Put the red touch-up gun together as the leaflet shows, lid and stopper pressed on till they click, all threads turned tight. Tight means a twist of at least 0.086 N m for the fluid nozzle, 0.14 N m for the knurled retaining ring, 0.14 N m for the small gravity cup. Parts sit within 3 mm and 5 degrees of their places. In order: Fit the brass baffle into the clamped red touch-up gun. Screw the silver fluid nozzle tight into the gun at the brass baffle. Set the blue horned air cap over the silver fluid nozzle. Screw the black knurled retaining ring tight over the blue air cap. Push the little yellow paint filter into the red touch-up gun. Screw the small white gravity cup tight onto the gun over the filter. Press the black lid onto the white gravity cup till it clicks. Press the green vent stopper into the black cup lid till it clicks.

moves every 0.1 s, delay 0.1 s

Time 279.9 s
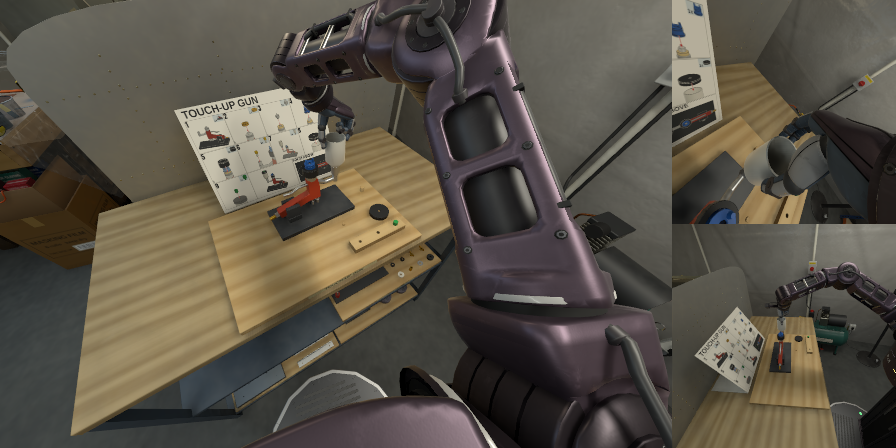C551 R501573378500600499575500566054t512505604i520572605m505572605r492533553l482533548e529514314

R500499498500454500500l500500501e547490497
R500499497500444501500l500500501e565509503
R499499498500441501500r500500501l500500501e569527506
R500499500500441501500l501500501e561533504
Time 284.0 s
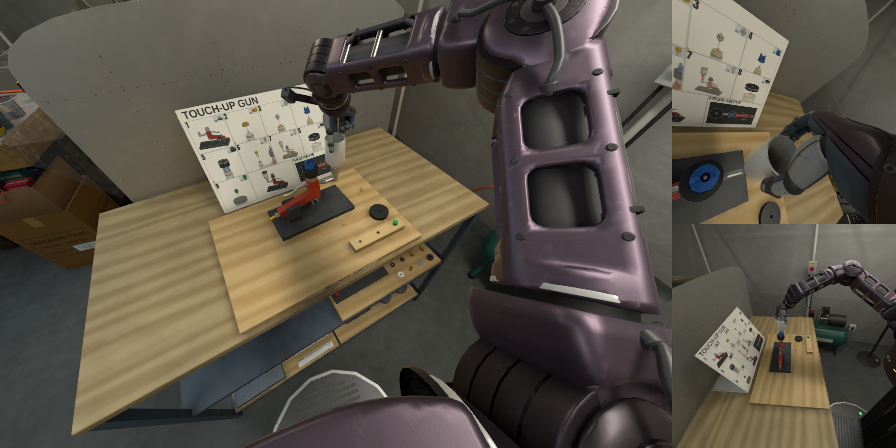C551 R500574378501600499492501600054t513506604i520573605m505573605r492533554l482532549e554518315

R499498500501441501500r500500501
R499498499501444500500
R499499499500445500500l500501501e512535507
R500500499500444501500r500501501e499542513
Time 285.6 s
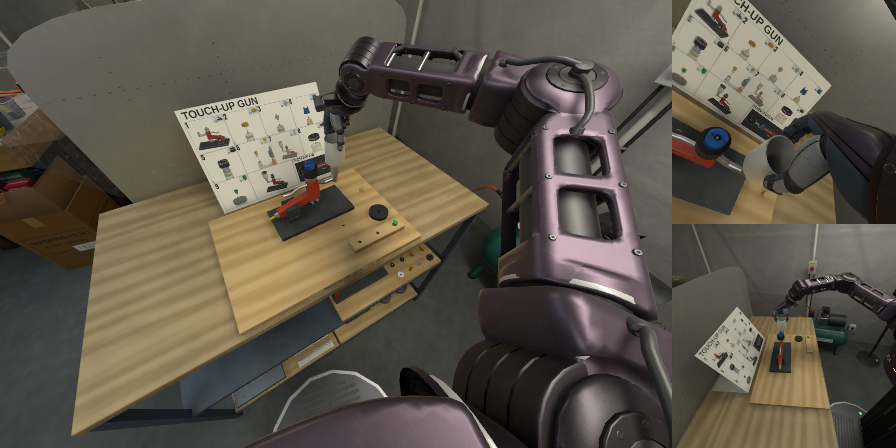C551 R501574378500600499482501598045t512510604i520568605m505567605r492534552l483533547e561527317

R498499498500561500500r499500498l500500498e446466499
R498499498500562499500e433466495
R499499499501557499500t503509500i499495500m500496500r500500499e432476493
R498498499501543499500t500502500i500499500m500499500r501500501l500500501e446489494
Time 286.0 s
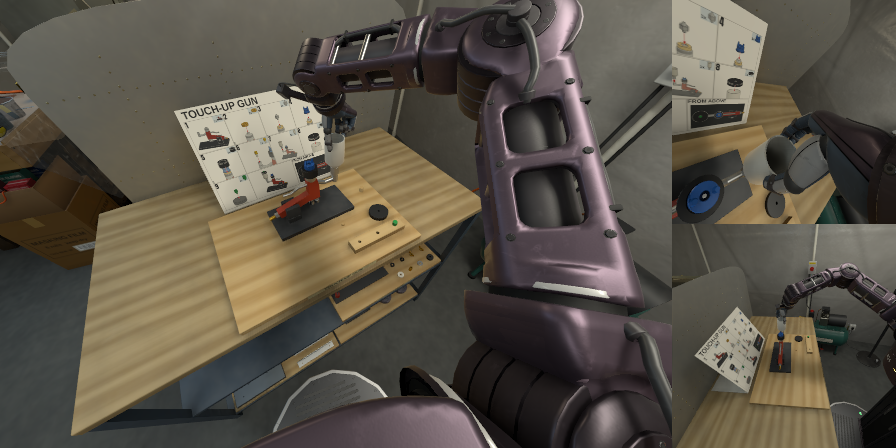C551 R501574378500600499560501580045t512509605i520568605m505567605r492534550l482533545e538515316

R499498499500527499500t500499500i500502500m500502500e463496495
R499499499500512500500t500496500i500503500m500503500r500500501
R499499499500504500500i500504500m500504500
Rm500503500
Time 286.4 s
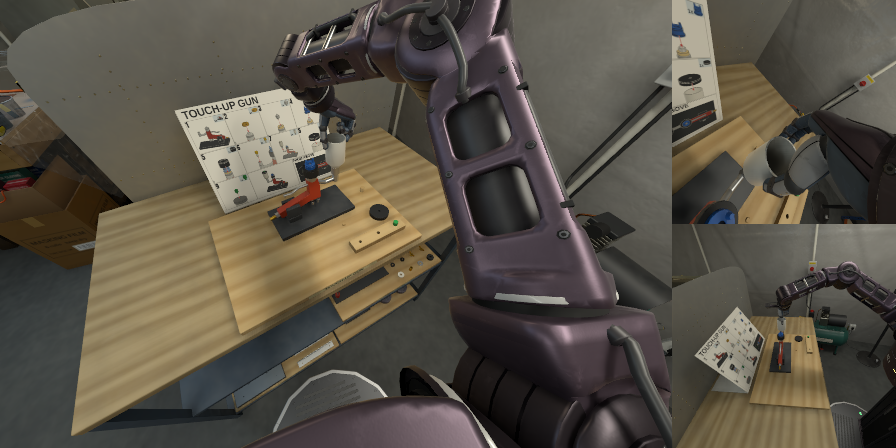C551 R501574378499600500577501563052t511506605i520571606m505570605r492534551l482533546e529514314

R499499498t501500500m500502500r500500501l500500501
Rr500500502
Rl500500501
Rt501500500r500500502l500500501
R499499498l500500501
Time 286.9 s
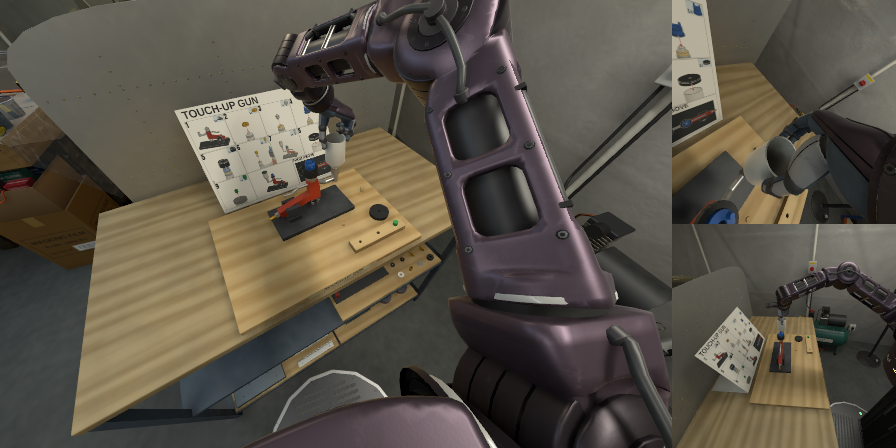C551 R501574378500600499577501563054t512506605i520572606m505572605r492534554l482533548e529514314

Rr499500502l500500501
Rl500500501
Rl500500501
Rr500500501l500500501
hold
R499500499500484500500
R499500499500461500500l501500501
R499499497500445500500e558499500
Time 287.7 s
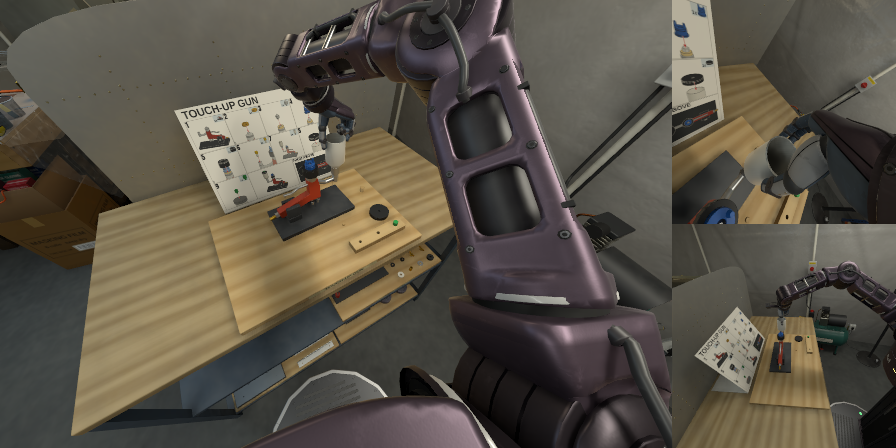C551 R501574378500600499567501574054t512506605i520572606m505572605r492534555l482533549e535512313

R499499497500440500500e568519505
R499499499501440501500e566533506
R500499500501440501500
R500499499501441500500
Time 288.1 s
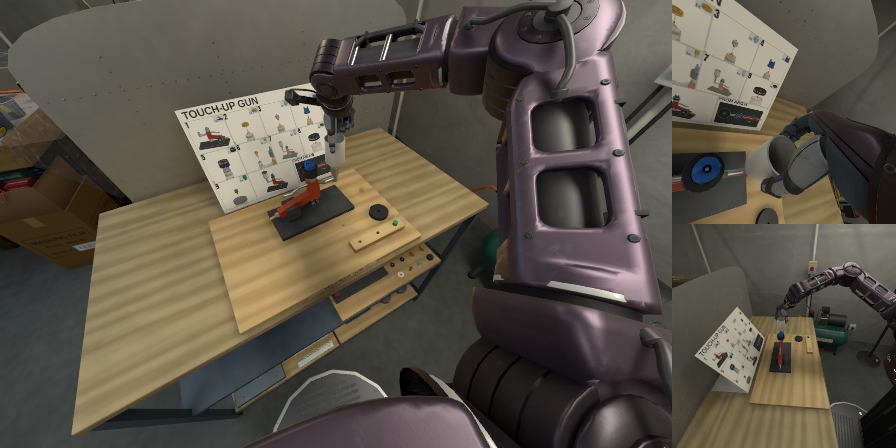C551 R500574378500600499492501600054t512506605i520572606m505572605r492534556l482533550e559522315

R499499498500443500500
R499499499500444501500
R499499500500444501500e498540512
R500500500501450501500t500505500i500496500m500495500
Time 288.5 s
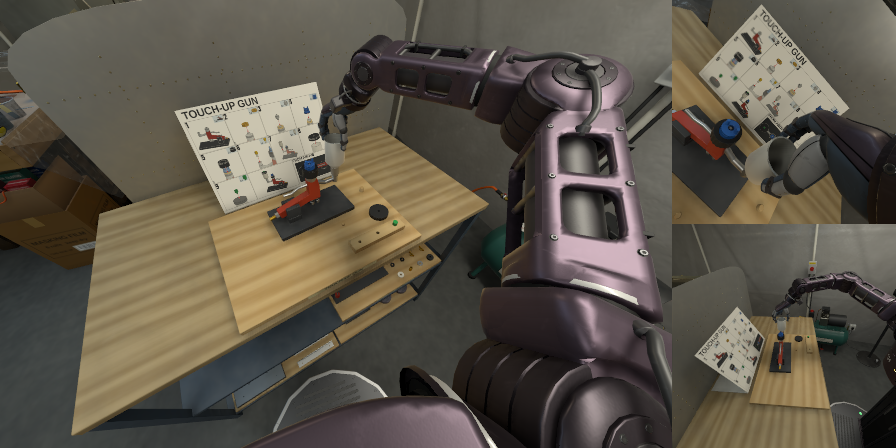C551 R500574378501600500423501564054t512506605i520572606m505572605r492534556l482533550e565534318

R500501499500462501500
R499500498501476500500i500496500m500495500
R498499497501489500500t500499500i500495500m500495500
R499499498500507499500i500495500m501500500
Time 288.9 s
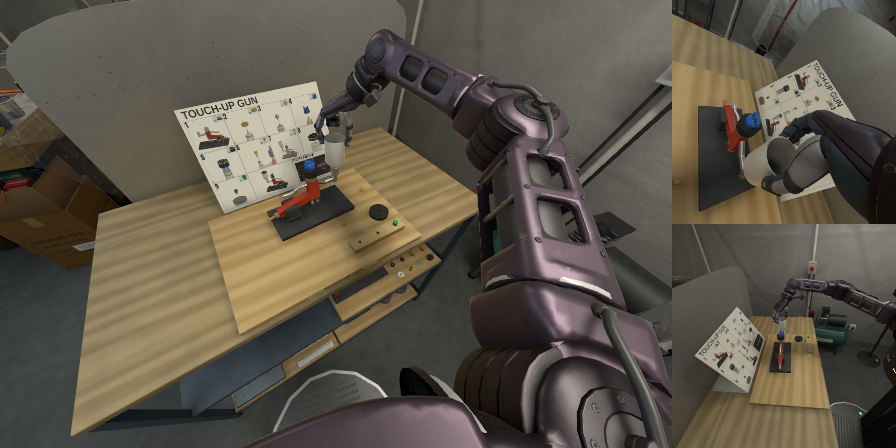C551 R500574378500600500403500523048t513508605i520569606m505568605r492534556l482533550e560540320

R500499499500531499500i500495500
R500499499500549499500t500505500i500500499m500498500
R501499498501555500500t500510500i499497500m500495499r500500498l500500498e515476489
R500500499501556501500t501513499i499495499m499492498
